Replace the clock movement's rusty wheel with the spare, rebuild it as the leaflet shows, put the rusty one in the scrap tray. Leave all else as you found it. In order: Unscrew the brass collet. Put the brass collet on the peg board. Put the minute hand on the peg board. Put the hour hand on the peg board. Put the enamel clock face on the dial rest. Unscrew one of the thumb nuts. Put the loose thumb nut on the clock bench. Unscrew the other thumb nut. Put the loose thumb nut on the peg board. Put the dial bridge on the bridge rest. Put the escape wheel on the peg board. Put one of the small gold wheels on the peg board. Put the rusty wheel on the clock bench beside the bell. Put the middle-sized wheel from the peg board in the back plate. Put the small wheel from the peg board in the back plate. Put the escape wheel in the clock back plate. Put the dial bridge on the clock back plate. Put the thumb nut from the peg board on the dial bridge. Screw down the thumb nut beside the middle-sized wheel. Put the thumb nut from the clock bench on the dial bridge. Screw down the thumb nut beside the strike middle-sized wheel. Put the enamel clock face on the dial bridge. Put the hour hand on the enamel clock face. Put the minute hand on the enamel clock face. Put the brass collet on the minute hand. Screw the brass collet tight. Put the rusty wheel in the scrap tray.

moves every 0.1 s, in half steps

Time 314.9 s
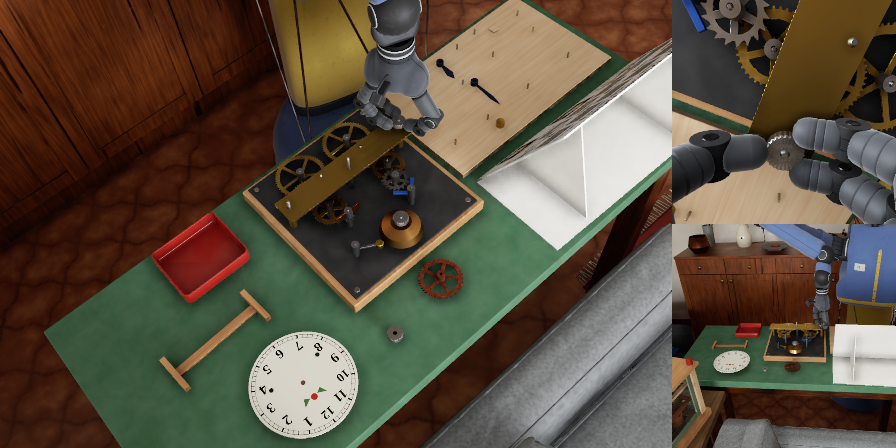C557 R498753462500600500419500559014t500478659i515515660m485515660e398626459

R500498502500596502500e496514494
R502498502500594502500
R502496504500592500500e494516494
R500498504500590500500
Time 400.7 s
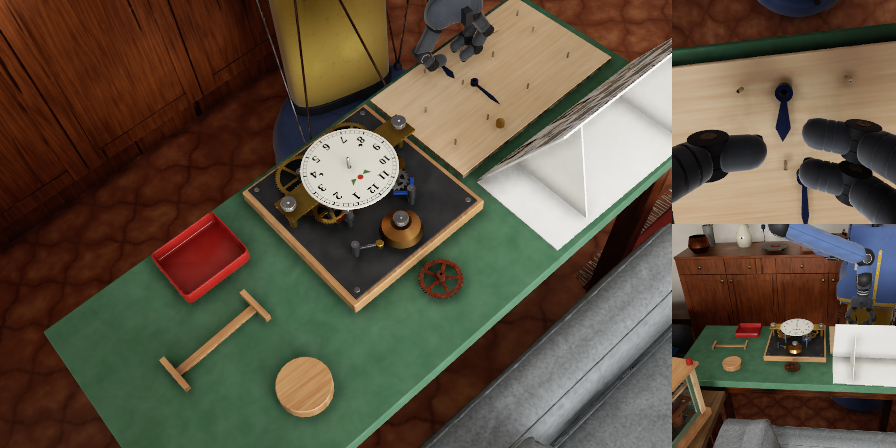C557 R525763508500600501587499550022t500477659i515521660m485522661e442633454

R500532502
R500528502
R500526504
R502524504
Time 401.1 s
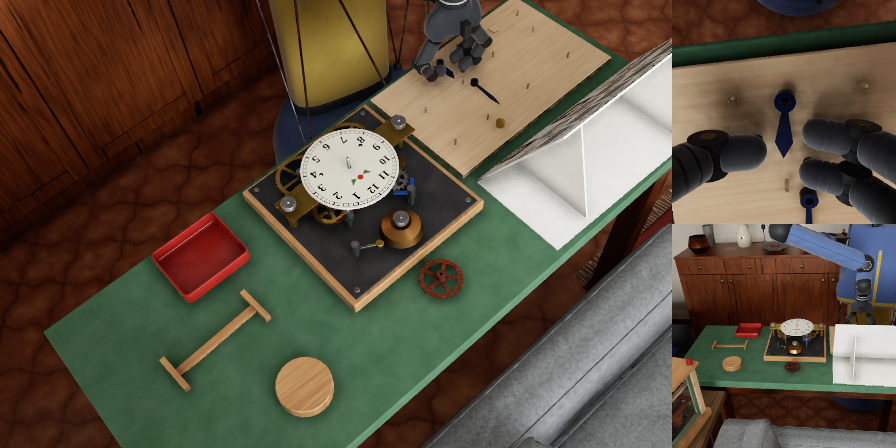C557 R525770508500600501587499550022t500477659i515521660m485522661e444638452

R502514502
R500506502
R500502502
R502502502
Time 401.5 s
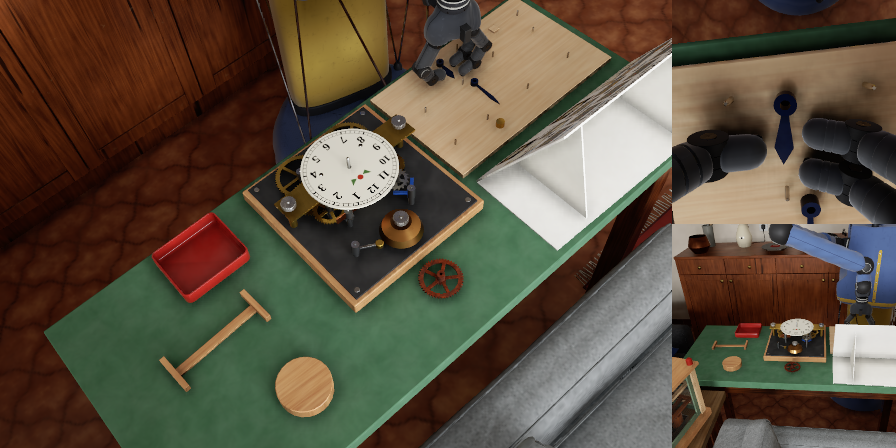C557 R525771508500600501587499550022t500477659i515521660m485522661e445640451

hold
hold
R500498504
hold
hold
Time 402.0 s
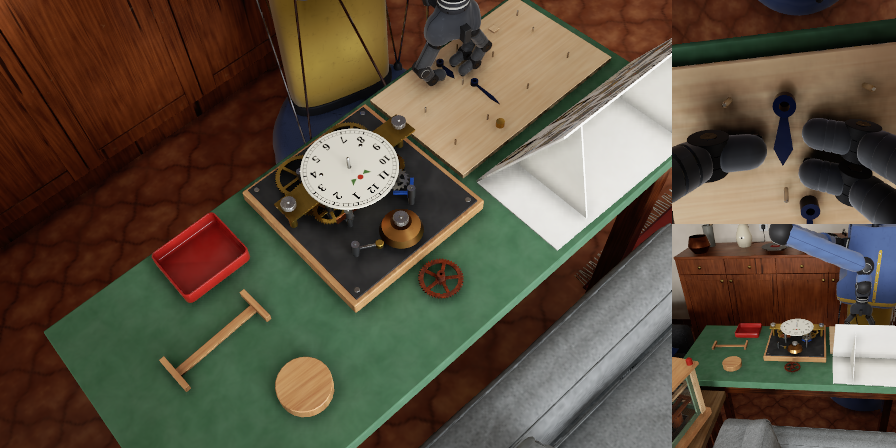C557 R525772508500600501587499550022t500477659i515521660m485522660e445641451

hold
Rt500505500i500495500m500495500
hold
Rt500505500i500495500m500495500
Rt500504500i500495500m500494500
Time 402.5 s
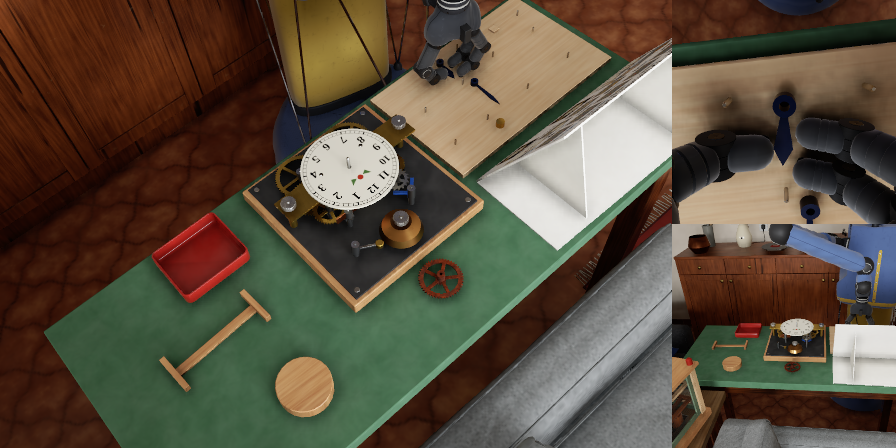C557 R525772508500600501587499550013t500481659i515517660m485517660e445641451

Rt500503500i500495500m500495500
Rt500503500i500495500m500495500
Rt500504500i500495500m500495500
Rt500504500i500495500m500495500
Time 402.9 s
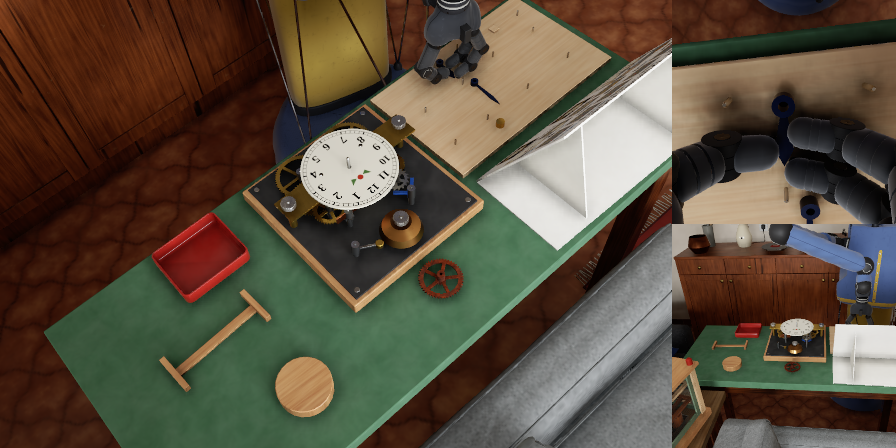C557 R525772508500600501587499550003t500485659i515511660m485511661e445641451

R502500502t500504500i500495500m500495500
Rt500501498i500499499m500498498
Rt500503497i500498498m500497497
Ri500498498
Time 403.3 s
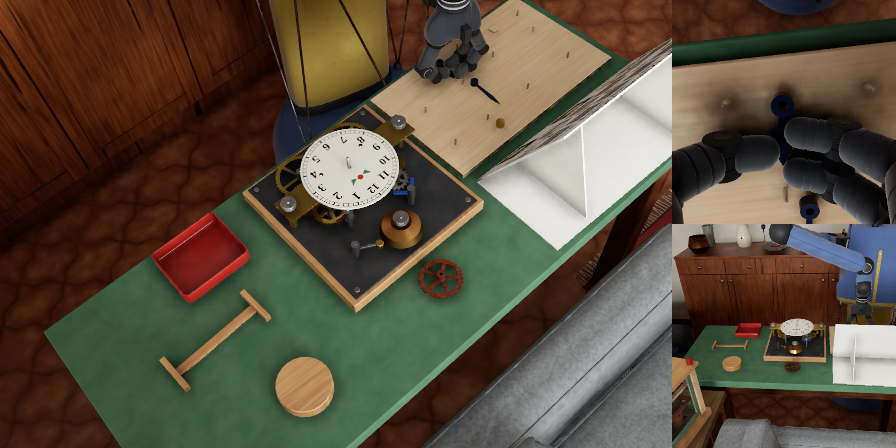C557 R525772508500600501587499550002t500485659i515510660m485511660e445641451

Rt500504498m500496499
R500498502
hold
R500500502
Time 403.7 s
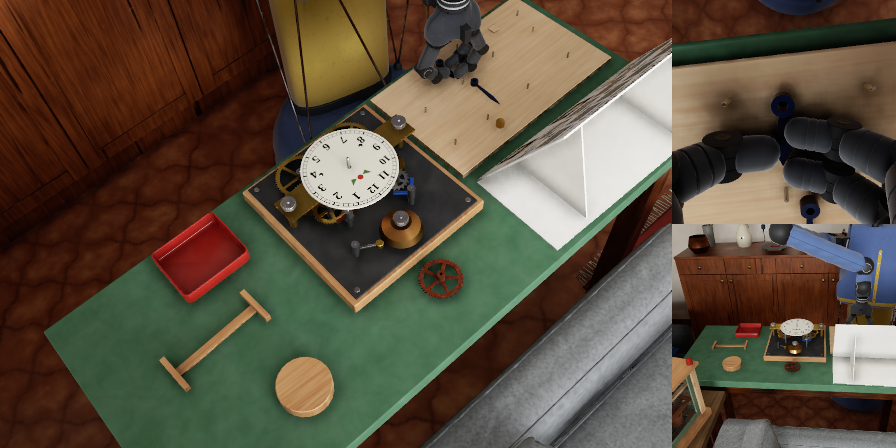C557 R525772508500600501586499550002t500486659i515510660m485511661e445641451

hold
hold
R500486502
R500472502
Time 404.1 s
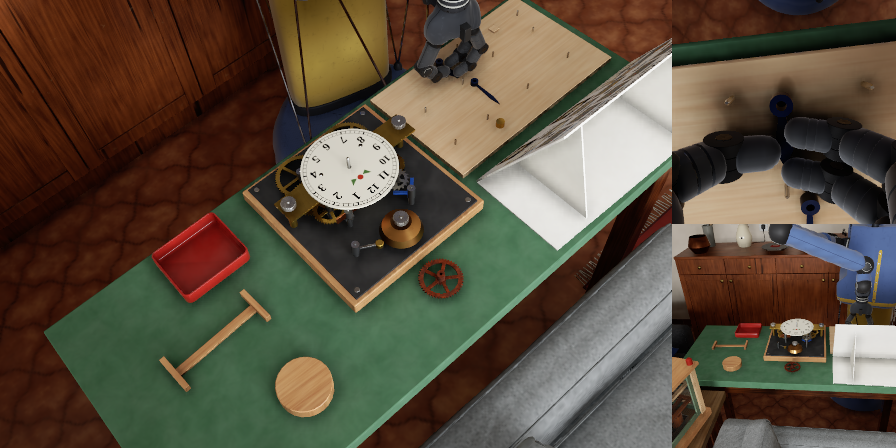C557 R525770508501600500586499550001t500486659i515510660m485509660e445640451

R500460500
R494458494500504500500i500497499
R479460473500516500500
R464462450500528500500e422480503
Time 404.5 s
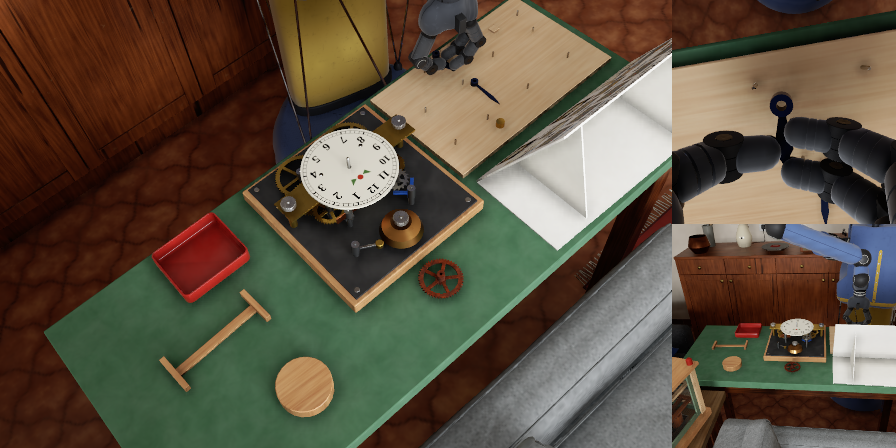C557 R522762505501600500589499545001t500486659i515509660m485509660e437635452

R453460436500538502500
R447460430500544502500
R443462425500546502500
R443460423498546500500e397494509
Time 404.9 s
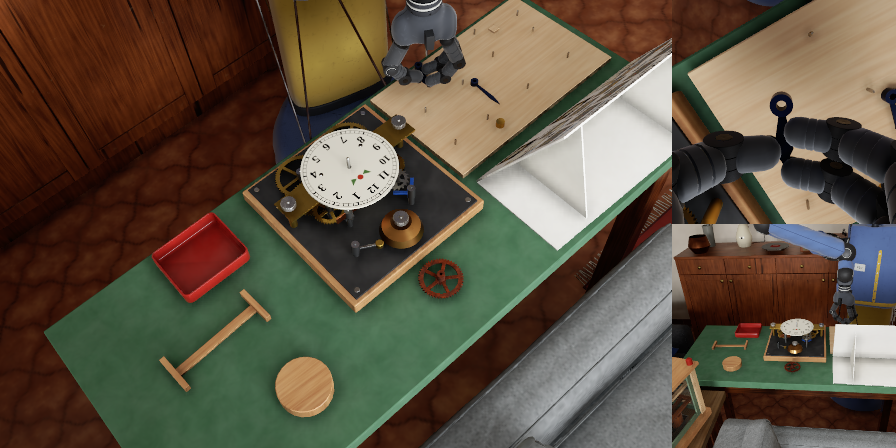C557 R509753487501600501599499510001t500486659i515509660m485509660e415632453

R443460425498544502500e403486516
R445460428498544502500e417464530
R445464425498546502500e422466533
R443464423498546502500e423488525
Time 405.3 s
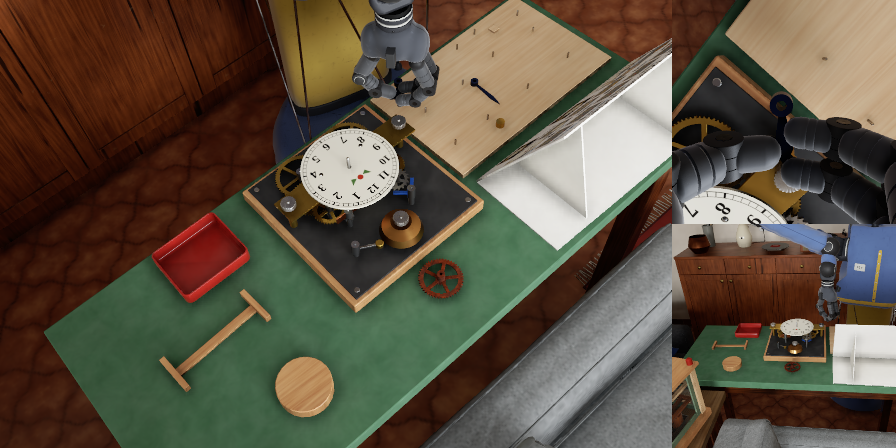C557 R496745470501600500597499476001t500486659i515509660m485509660e395626459

R441472421500548502500i500497498e423508517
R441476421500550502500e429514513
R441478421498548502500e441496521
R441478421498548502500e449478530
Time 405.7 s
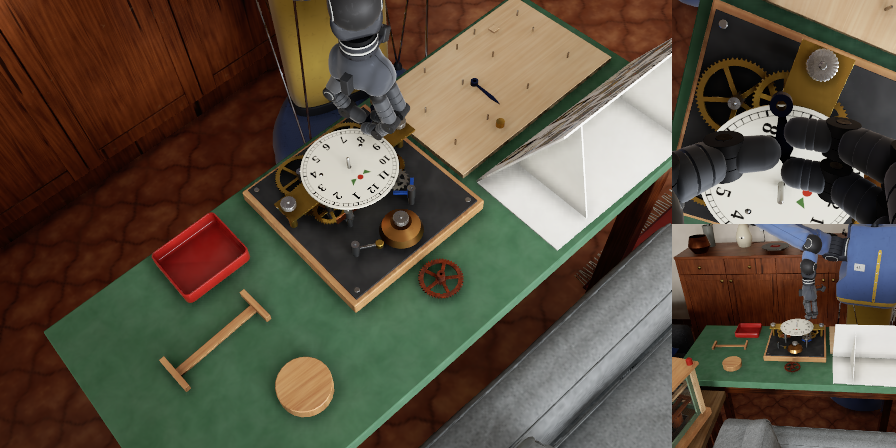C557 R482740452501600501581500442001t500486659i515509660m485509660e380627463

R443476425498548502500e455490524
R447478430498544502500e459508512
R457490440498534502500e468514505
R468502457498524502500e480514501
